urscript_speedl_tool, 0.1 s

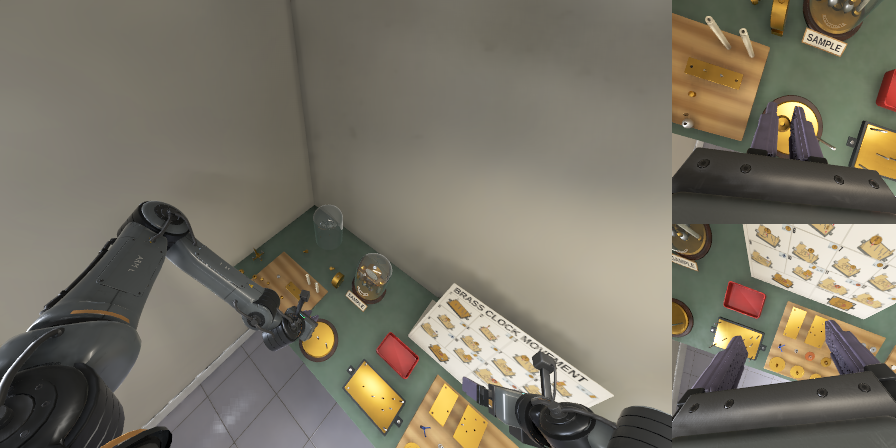R 342 619 -5, 6 97 25, 97 0 -22, 94. L -83 802 196, 27 88 39, 82 -1 -57, 18. Base. Camera 966, 0 81 59, 100 0 0

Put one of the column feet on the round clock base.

speedl(in_tool([0.000, 0.000, 0.000, 0.00, 0.00, 0.00]), a=5) # right
rq_move(0) # right
speedl(in_tool([-0.047, -0.022, 0.038, 0.00, 0.00, 0.00]), a=5) # left
rq_move(255) # left
set_base([0.000, 0.000, 0.00])
